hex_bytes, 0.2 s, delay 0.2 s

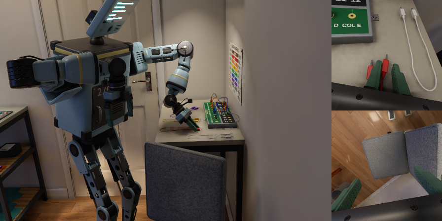R -202 390 1096, 0 100 0, 53 0 85, 110. L 130 622 1514, 65 72 -26, -37 0 -93, 22. Base. Camera 637, -2 32 95, 100 6 0

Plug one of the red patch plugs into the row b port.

800800800800800800000800800800800800800FFF800800800
